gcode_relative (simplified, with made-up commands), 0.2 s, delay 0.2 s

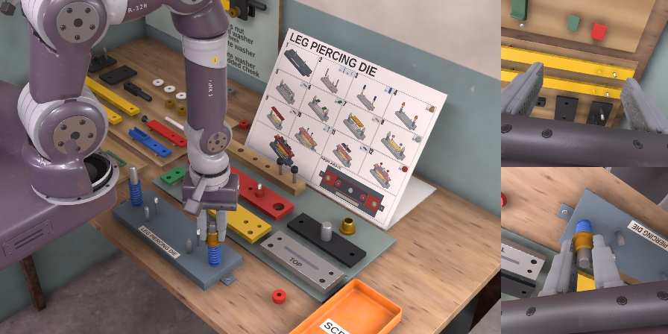R 277 -246 97, 0 0 -100, -64 77 0, 23. L 398 504 162, 0 0 -100, 0 100 0, 94. Base. Camera -303 -929 934, 56 56 -61, 71 -71 0

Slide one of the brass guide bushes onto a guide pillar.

T1 G91 G1 X0.5 Y0.0 Z0.2 A0.0 B0.0 C0.0 S34.6
